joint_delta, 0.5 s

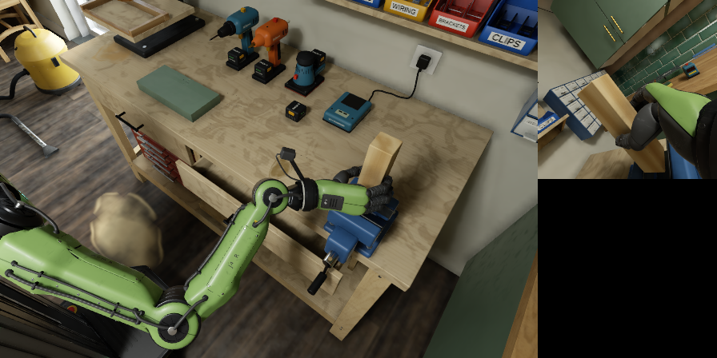R joints 29 60 92 -57 123, 608 -616 1127, 95 -16 -25, -12 -98 19, 39, tips 15 17 125, 21 73 125, 4 71 125, -12 69 122. Torso joints 606. Camera 163 -702 1651, 47 38 -80, 63 -78 -1

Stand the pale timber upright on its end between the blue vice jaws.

R486497488513516485t503543484i499475492m501487496r501495499
